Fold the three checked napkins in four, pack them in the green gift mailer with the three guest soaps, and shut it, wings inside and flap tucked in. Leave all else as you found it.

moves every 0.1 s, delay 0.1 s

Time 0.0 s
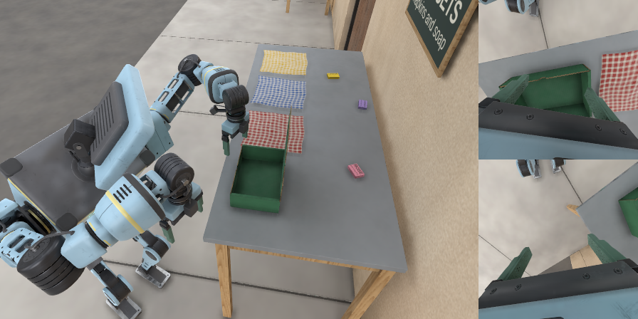C546 R467694373500600499556501583110e409657327 L500709473500600499556501583110e458666536

hold
R500498500e502503499 L500498500
R499492500e506506499 L500492500e500494501
R499485500e507504500 L500485500e500488501
R500479500e507499502 L499479500e499482501
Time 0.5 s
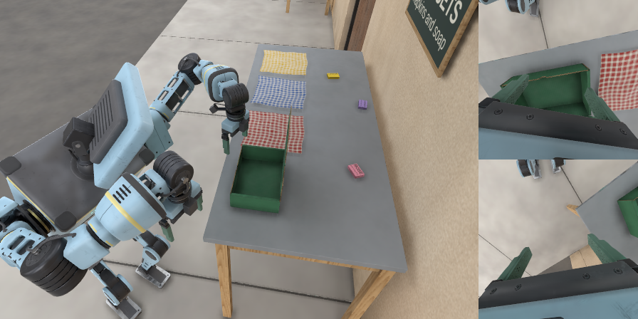C546 R467691373500600499556501583110e410658327 L500707473500600499556501583110e458665536

R500474500e506495504 L499475500500500500500e498478500
R500477500499500499500e504492504 L500477500e498479500
R500481500e503491503 L500481500e499481500
R500481500500500500500e503490504 L501481500e499480500
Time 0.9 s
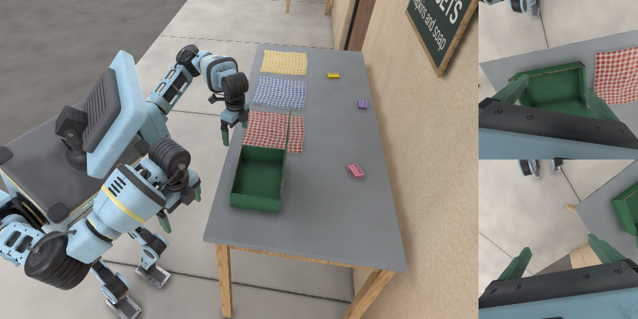C546 R467681374501600499556501583110e412656328 L500697473500600499556501583110e458656536

R500481500e502489504 L501480500e499480500
R500482500e502489503 L500482500e499481500
R500481500e501487504 L500481500e499480501
R500480500e500484504 L500480500e499479500
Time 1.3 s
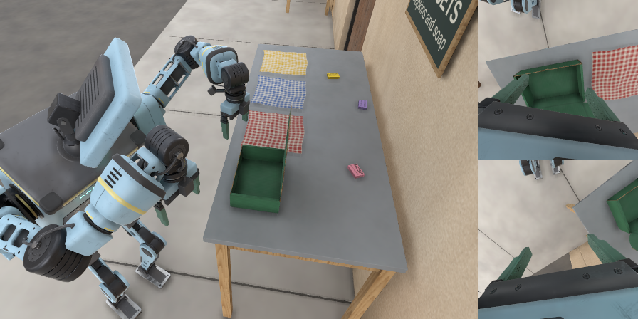C546 R467672374501600499556500583110e413652330 L500688473500600499556501583110e457647536

R500481500e499482503 L500481500e499480500
R501482500e498482503 L500482500e499480500
R501484500e498482502 L500483500e499480500
R500488500e498484501 L500487499e500482501
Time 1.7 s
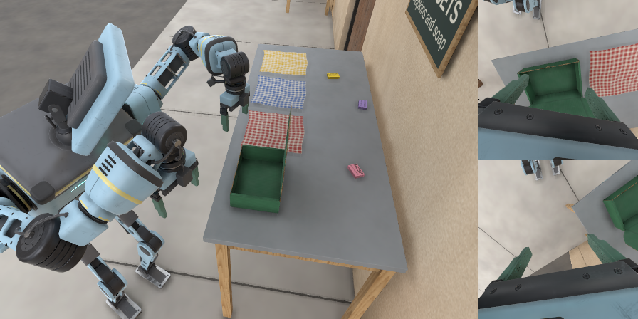C546 R467664374501600499556500583110e413644331 L500679473500600499556501583110e457638536

R500494499500500501500e499491500 L501494499e502489500
R501500499
hold
hold
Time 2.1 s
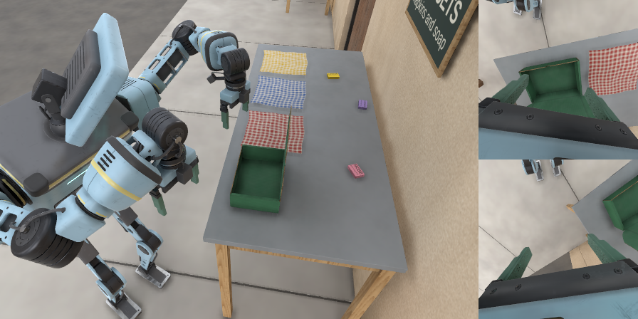C546 R468662373500600499556501583110e412640332 L501677473500600499556501583110e458633536

hold
hold
hold
L500500500 B500502501
B500505502
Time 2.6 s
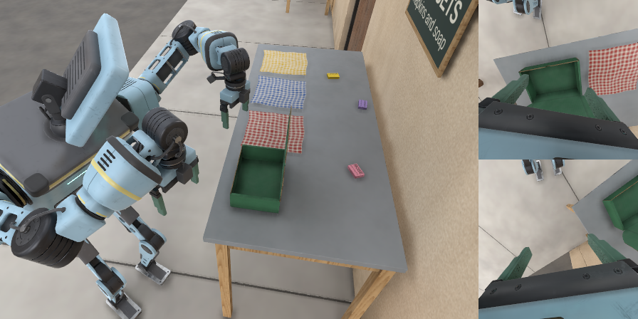C546 R467662373500600499556501583110e412640332 L500677473500600499556501583110e457633536

B500508504
B500511505
B499513506
B499515506
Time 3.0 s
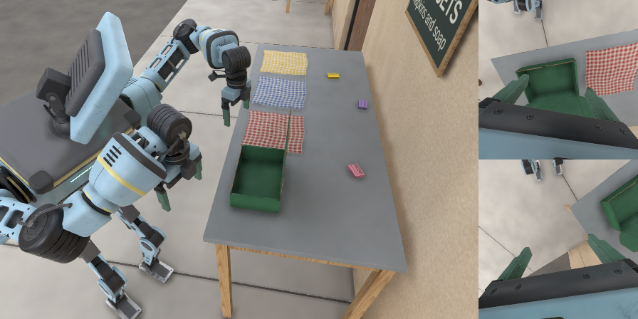C546 R470662377500600499555501584110e415640335 L502677477500600499555501583110e458633540

B499517508
B500519509
B500521510
B499524510
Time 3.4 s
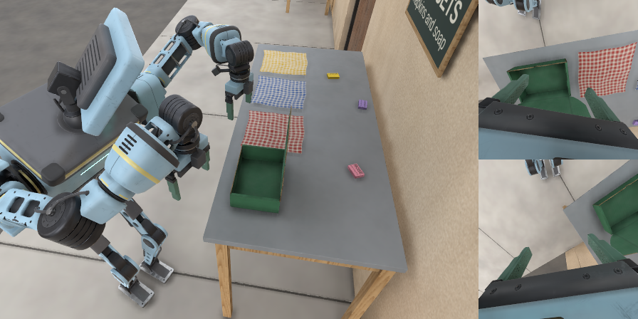C546 R475661386500600499553501585110e421640342 L504677487500600499553501585110e459633548

B499526511
B499527512
B499529514
B499531514
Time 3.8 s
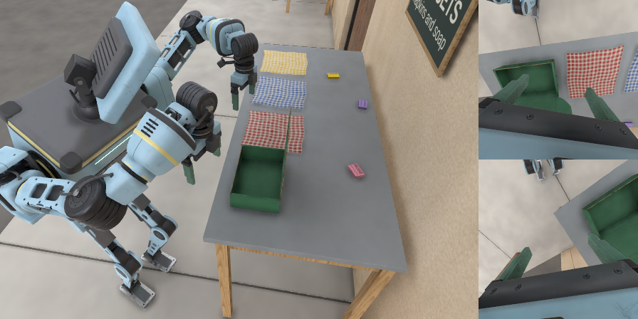C546 R482661400500600499550501587110e430640354 L508677501500600499550501586110e461633561

B498532515
B498533515
B499535516
B499536516
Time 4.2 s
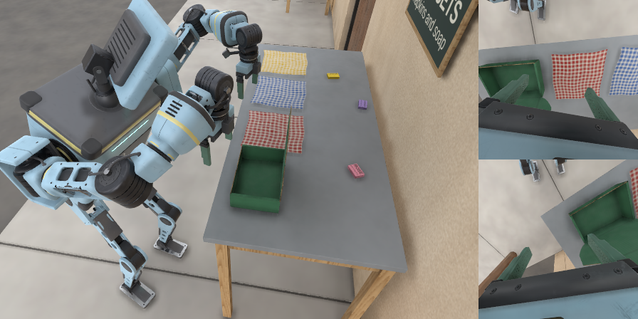C546 R491662417500600499546501589110e441640369 L512677520500600499546501589110e462633578

B498537517
B498538517
B498538517
B499538518
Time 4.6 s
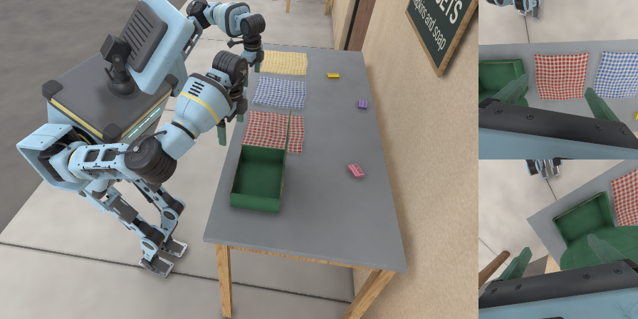C546 R500662438500600499541501591110e452640388 L516677542500600499541501591110e463633597

B499539518
B498539518
B498539518
B498539518
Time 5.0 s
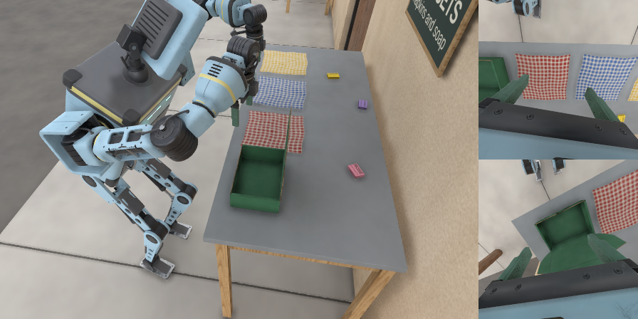C546 R508662460500600499536501593110e464640408 L519677565500600499536501593110e463633617

B498539517
B499538517
B499538517
B498537517
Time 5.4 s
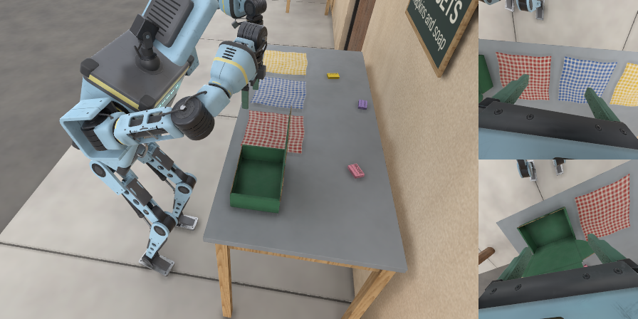C546 R515661483500600499531501595110e474640428 L520677588500600499531501595110e461633637

B498536516
B499535516
B499533515
B499532515
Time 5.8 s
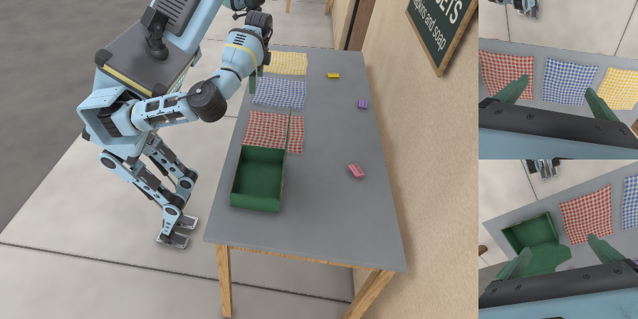C546 R520661505500600499526501597110e482640448 L520677610500600499526501596110e459633656

B499531514
B499529513
B499527512
B499526512
